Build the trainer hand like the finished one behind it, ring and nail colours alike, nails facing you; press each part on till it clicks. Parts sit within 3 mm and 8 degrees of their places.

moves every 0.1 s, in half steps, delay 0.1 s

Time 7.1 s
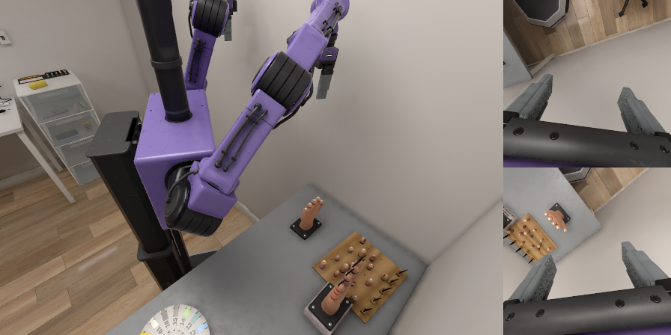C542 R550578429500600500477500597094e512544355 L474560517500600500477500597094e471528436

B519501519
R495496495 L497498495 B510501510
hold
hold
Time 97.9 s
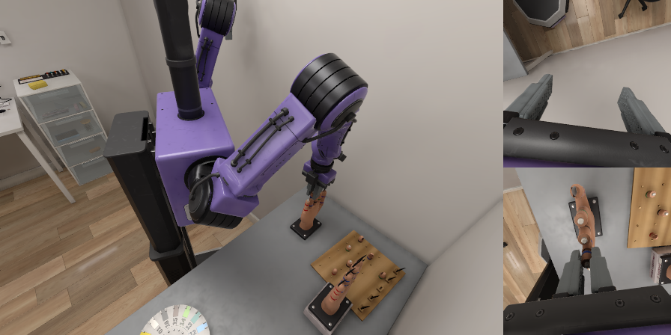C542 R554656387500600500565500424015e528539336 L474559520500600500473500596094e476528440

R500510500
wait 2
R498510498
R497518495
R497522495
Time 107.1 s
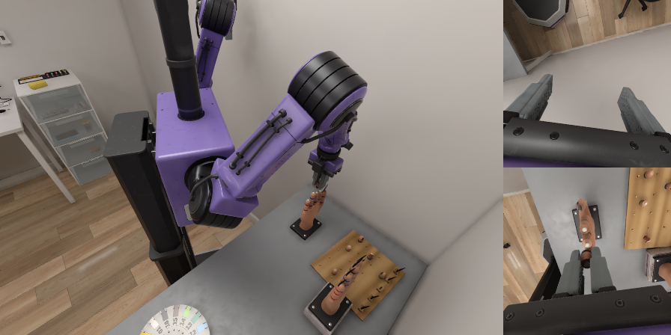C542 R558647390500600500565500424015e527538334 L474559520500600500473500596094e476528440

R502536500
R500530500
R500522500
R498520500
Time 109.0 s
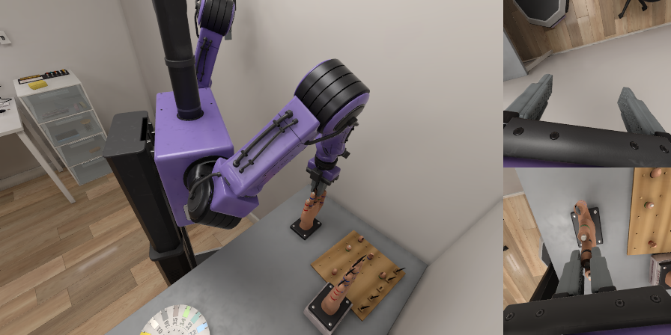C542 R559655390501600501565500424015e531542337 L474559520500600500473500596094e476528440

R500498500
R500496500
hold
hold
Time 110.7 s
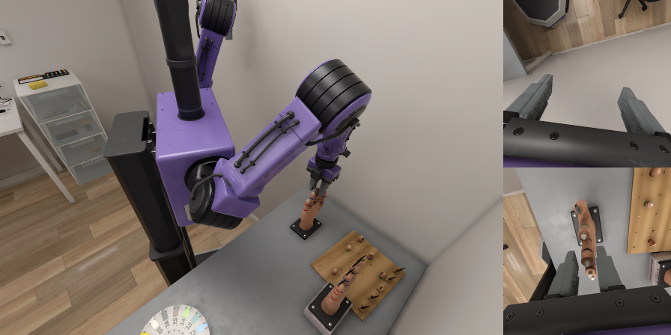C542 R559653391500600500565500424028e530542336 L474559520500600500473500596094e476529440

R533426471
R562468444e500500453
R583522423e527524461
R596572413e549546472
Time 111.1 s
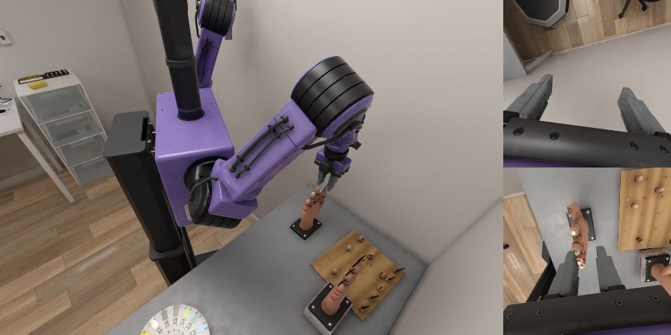C542 R564644386501600500565500424028e528539329 L474559520500600500473500596094e476529440

R596602413e562560479
R588618420e567572487
R580628426e568582491
R571636432e566590497
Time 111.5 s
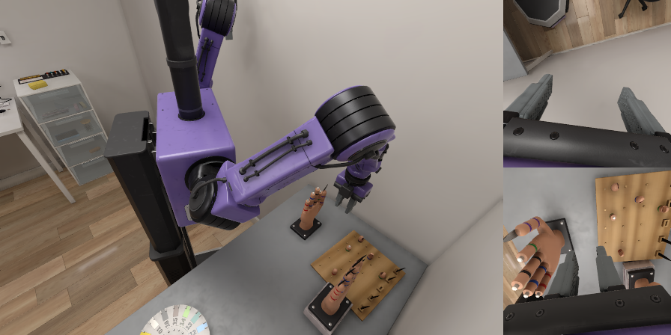C542 R579659372500600500565500424028e536547325 L474559520500600500473500596094e476529440

R563638440e561594502
R550634452
R537618465
R521596480
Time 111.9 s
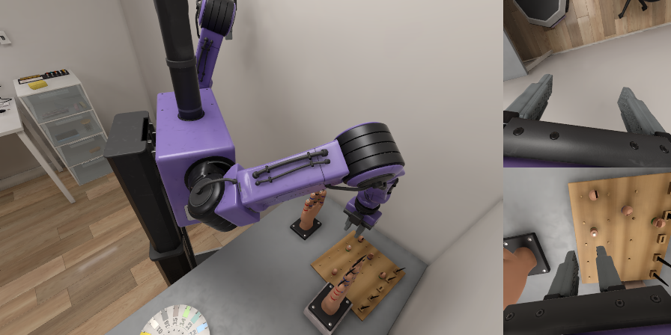C542 R589680363499600500565500424028e546561325 L474559520500600500473500596094e476529440

R512570491
R505540497
hold
hold
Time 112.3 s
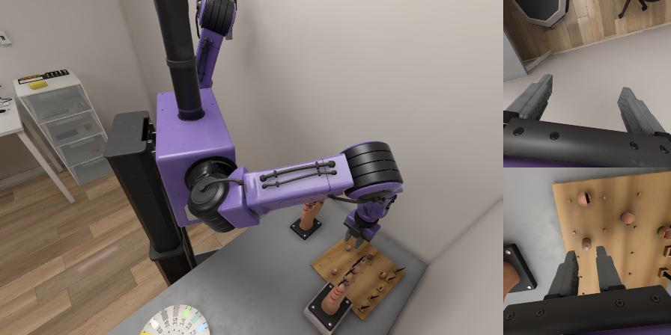C542 R591691361500600500565500424028e550571326 L474559520500600500473500596094e476529440

hold
R500522502
R502540502
R500556502
R502556500
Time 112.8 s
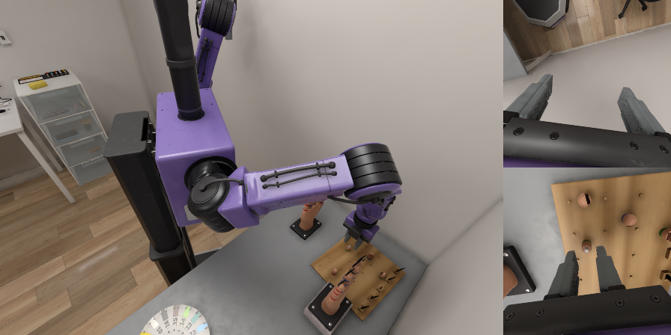C542 R591693361500600500565500424028e551573327 L474559520500600500473500596094e476529440

R500544500
R500528500
hold
R500506500
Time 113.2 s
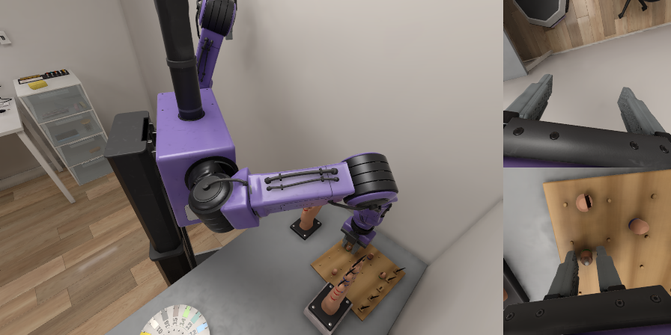C542 R591701362500600500565500424028e553579328 L474559520500600500473500596094e476529440

hold
R500502500500500500472
R500500500
hold
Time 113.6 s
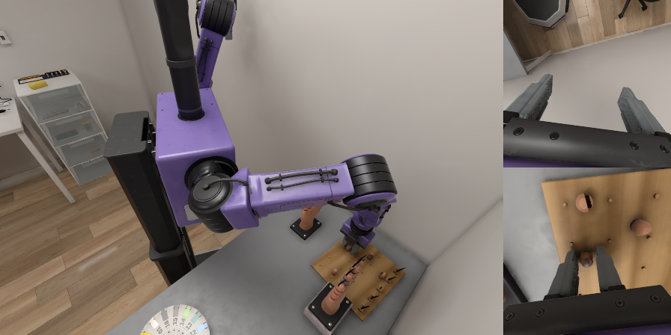C542 R591702362500600500565500424020e553580328 L474559520500600500473500596094e476529440

hold
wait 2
R500478502e495480503
R497454503
R489422514
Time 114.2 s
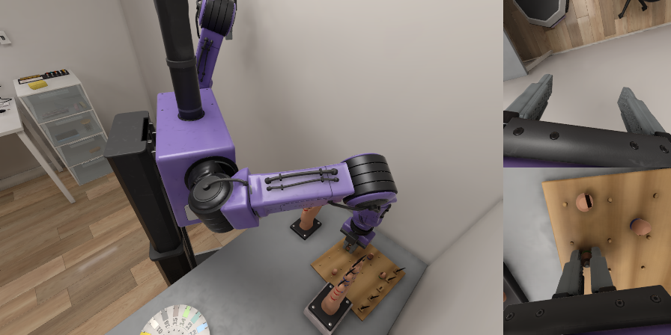C542 R591701362500600500565500424015e553580328 L474559520500600500473500596094e476529440

R476400525
R464376541
R453362555e452396505
R444354565e442394509
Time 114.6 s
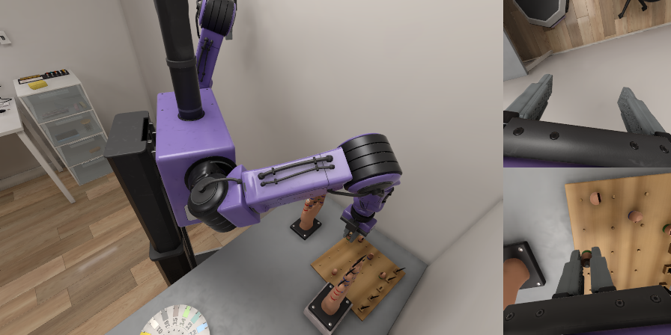C542 R588685366501600500565500424015e549568327 L474559520500600500473500596094e476529440

R437354570e438398512
R434356575e436408510
R429358578e434418512
R426368584e435428514
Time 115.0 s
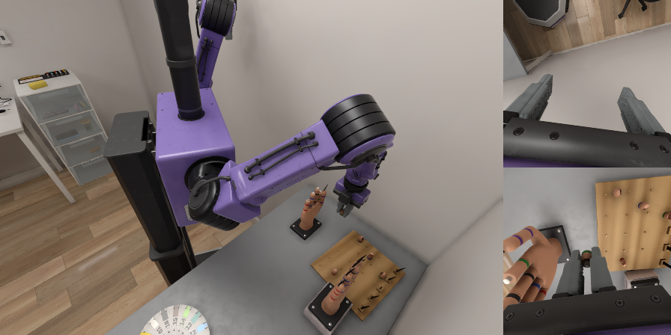C542 R578662377501600500565499424015e540552329 L474559520500600500473500596094e476529440

R423382585e440440521
R428422580e456460529
R439466570
R458506548
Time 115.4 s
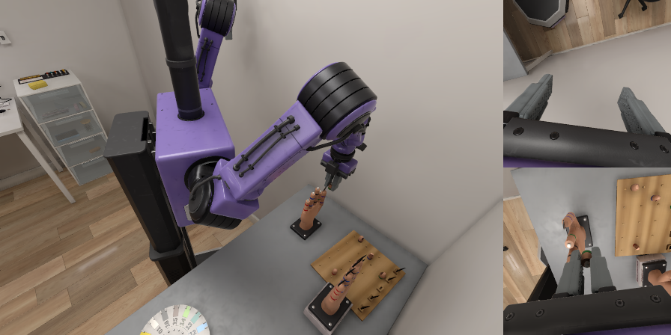C542 R567645389501600500565499424015e530541332 L474559520500600500473500596094e476529440

R479528528
R491528510
hold
hold
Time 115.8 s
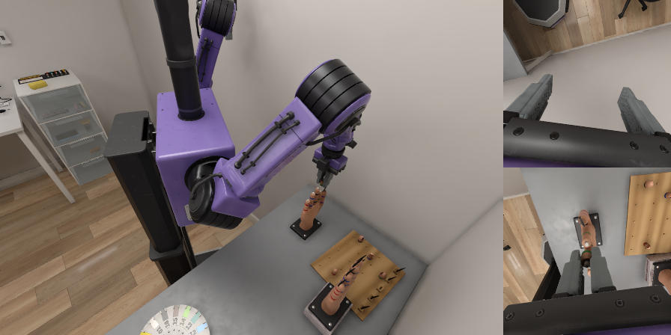C542 R563648394500600500565500424015e530542336 L474559520500600500473500596094e476529440

hold
hold
hold
R502516500
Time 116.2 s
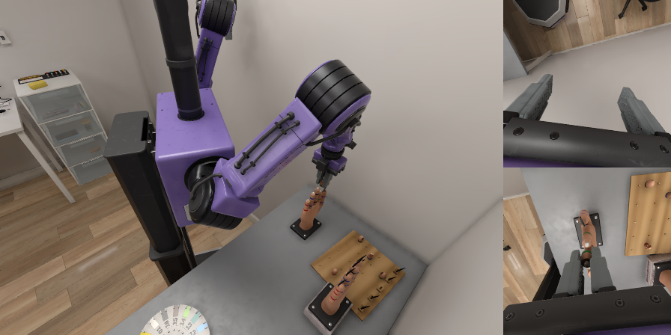C542 R563648394500600500565500424015e530542336 L474559520500600500473500596094e476529440

R504532501
R502540500
R502536502
R502528502
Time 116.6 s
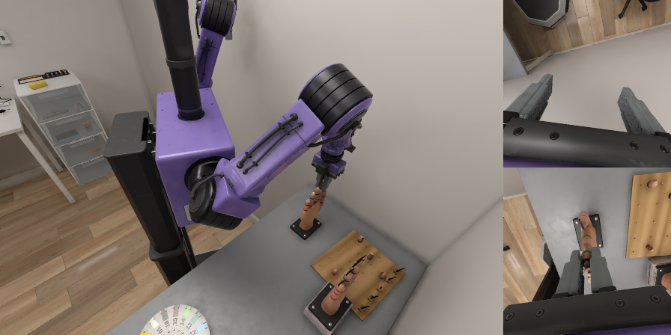C542 R563653394500600500565500424015e532544338 L474559520500600500473500596094e476529440

R500522500
R500518498
R498516498
R498512498
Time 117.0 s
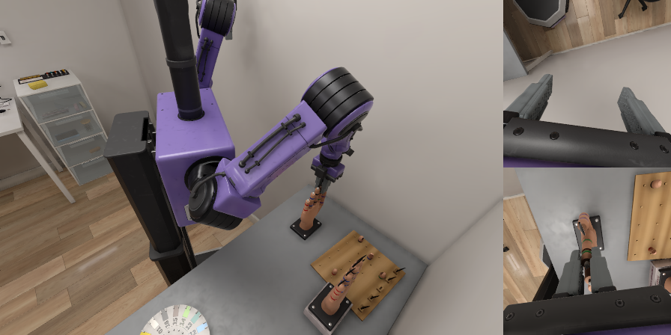C542 R563656394500600500565500424015e534545339 L474559520500600500473500596094e476529440

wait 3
R498510498
R497518497
R497522495
R497524495
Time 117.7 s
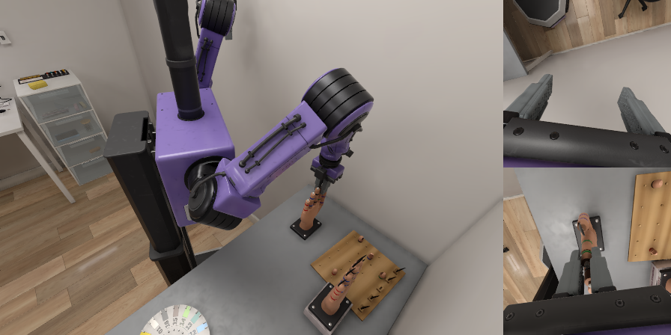C542 R563657394501600500565500424015e534546339 L474559520500600500473500596094e476529440

R497526495
R497524495
R498514498e500504508
R498506498e499500506
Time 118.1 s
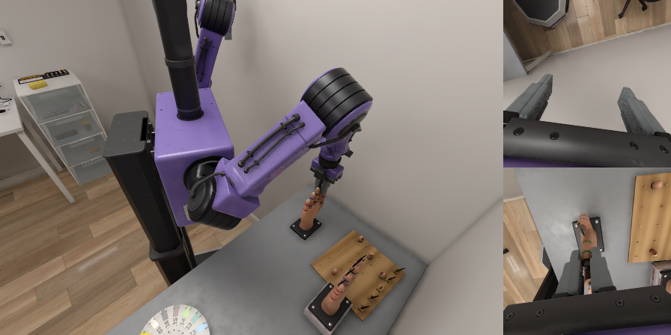C542 R563657394501600501565499424015e534546339 L474559520500600500473500596094e476529440

R500500500e497498505
R500498500
hold
hold
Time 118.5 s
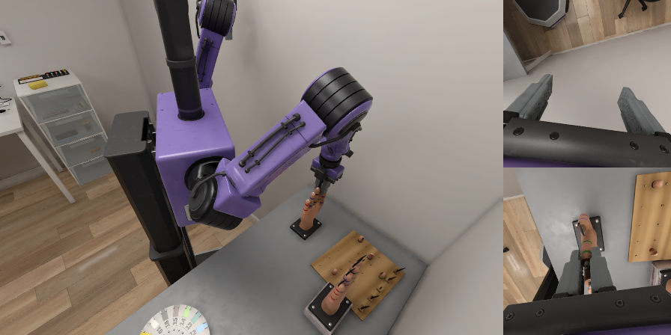C542 R563657394500600500565500424015e534546340 L474559520500600500473500596094e476529440

hold
hold
R500496500500500500512
hold
hold
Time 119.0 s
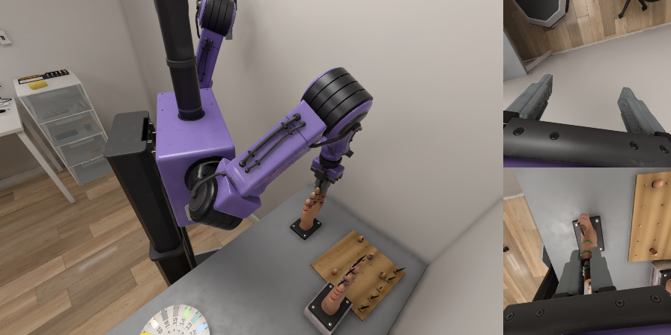C542 R563657394500600500565500424026e534546340 L474559520500600500473500596094e476529440

hold
R500498500
R500482500
R500460498
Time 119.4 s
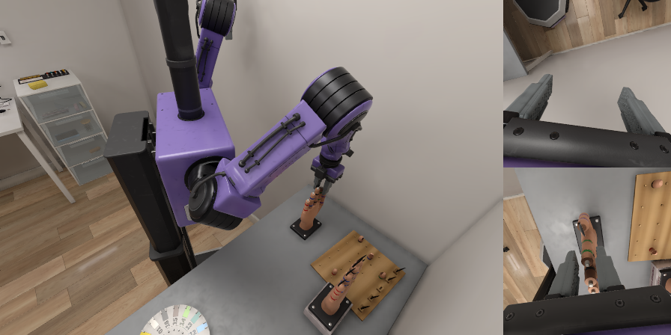C542 R563657394500600500565500424027e534546340 L474559520500600500473500596094e476529440

R499430494500506500500
R501412480500516500500
R506432446500534500500e460460450
R511470408500550500500e466468443
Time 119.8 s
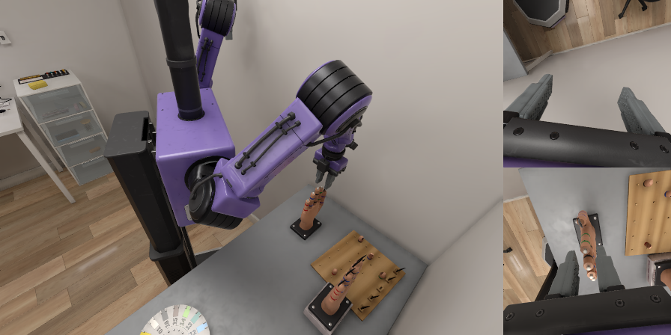C542 R564647393500600500562500421027e530542336 L474559520500600500473500596094e476529440

R515526382500556502500e483484449
R516566376500556502500e504502458
R515596380500550502500
R514610386498546500500
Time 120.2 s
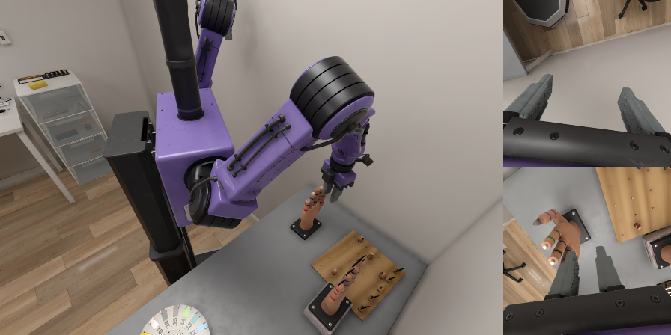C542 R566650376500600501537501407027e527538327 L474559520500600500473500596094e476529440

R513616390498542500500
R514620392498540500500
R516620395498538500500
R515620399500536500500e554560498
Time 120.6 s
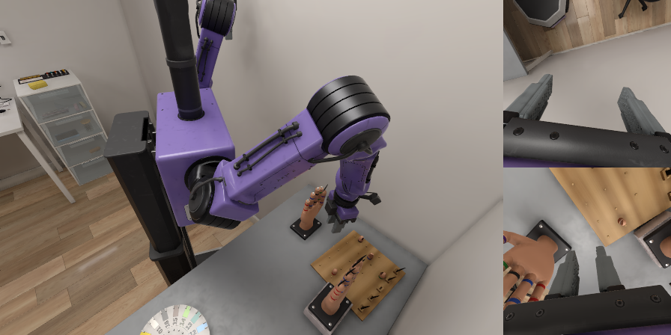C542 R568668359500600500514500401027e533544324 L474559520500600500473500596094e476529440

R515612407500532498500
R514598419500528498500
R513578435498520498500
R511558451498516500500
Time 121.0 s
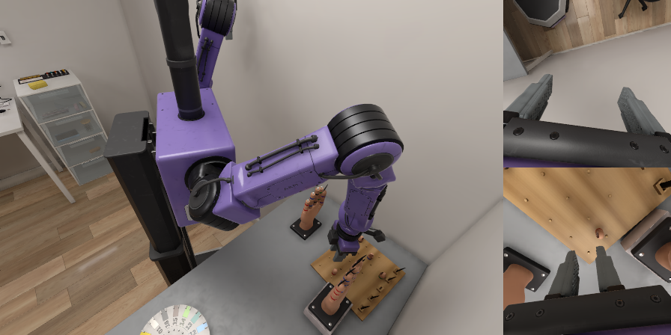C542 R571685345500600501497501400027e541553323 L474559520500600500473500596094e476528440

R507536469
hold
hold
hold
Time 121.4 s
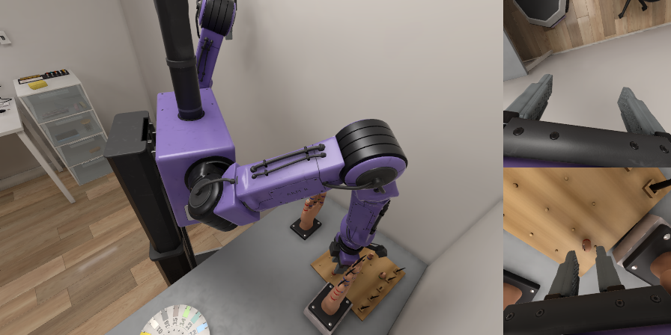C542 R572691339500600500491500400027e544559322 L474559520500600500473500596094e476528440

hold
R500520500500488500500
R502538500500478500500
R502554500500478500500
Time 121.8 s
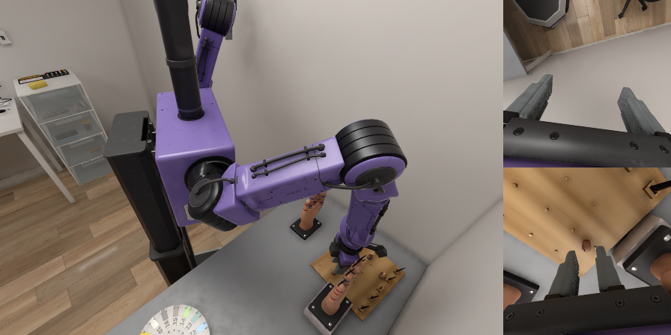C542 R572692339500600500494500400027e545559322 L474559520500600500473500596094e476528440

R502554500500484500500
R500542500
R500528500
R500514500
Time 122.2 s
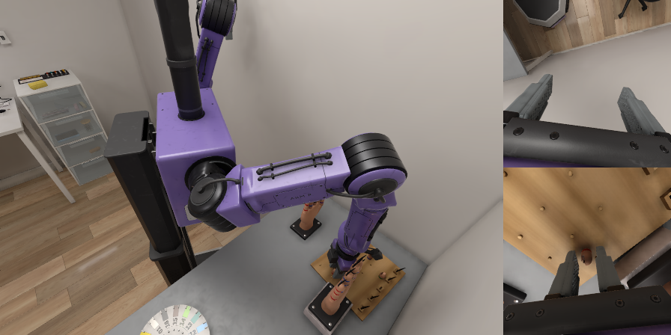C542 R572700339500600499502499400027e548566323 L474559520500600500473500596094e476528440

hold
hold
R500500500500500498473
hold
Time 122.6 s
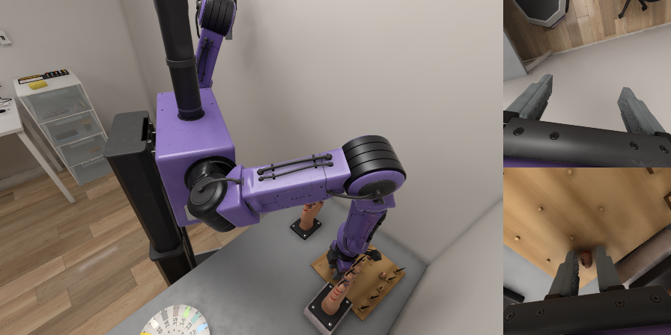C542 R572702339500600500502500400027e549567324 L474559520500600500473500596094e476528440

hold
hold
hold
hold
R495482505500498500500
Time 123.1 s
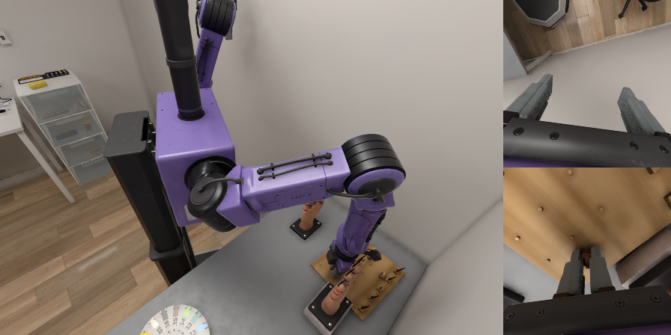C542 R572702339501600500502500400014e549567324 L474559520500600500473500596094e476528440

R489462512500496500500
R477436528500492500500
R463418545500486502500
R452398565500478502500e446414521
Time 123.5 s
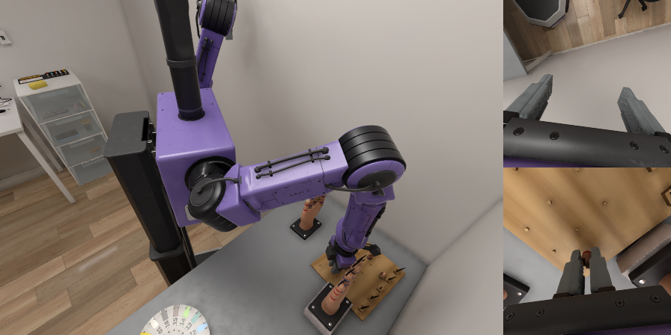C542 R570696342501600500505500400014e547563325 L474559520500600500473500596094e476528440

R447384580500472502500e434406518
R445376588500468500500e426406512
R446372592500464500500e424414499
R448372595502460502500e427426489
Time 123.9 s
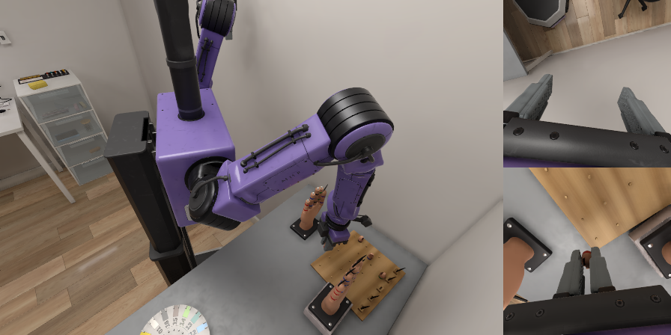C542 R562678354501600500519499402014e538549328 L474559520500600500473500596094e476529440

R451372598502458502500e430438484
R455374600502456502500
R457380599500454502500
R462396594500452502500
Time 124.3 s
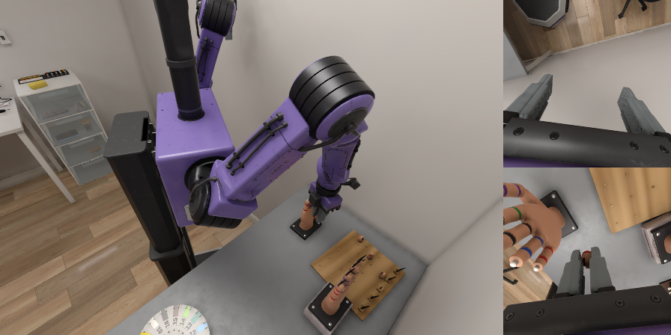C542 R555658369501600500541500409014e526538327 L474559520500600500473500596094e476529440

R469418583500452502500
R478456561502460502500
R487488538502472500500
R494506517502484500500
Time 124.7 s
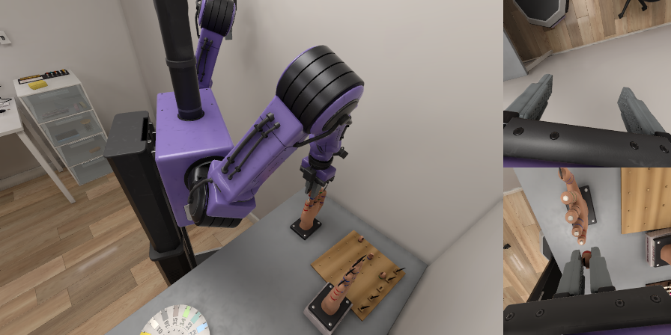C542 R550646381500600499562499421014e521535326 L474559520500600500473500596094e476529440

hold
hold
hold
hold
R502506502
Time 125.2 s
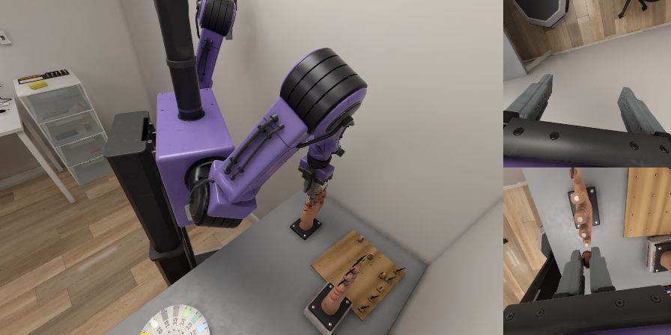C542 R549647382500600500565500424014e523535326 L474559520500600500473500596094e476529440

R503512503
R505522503
R504528501
R502532500e511508523
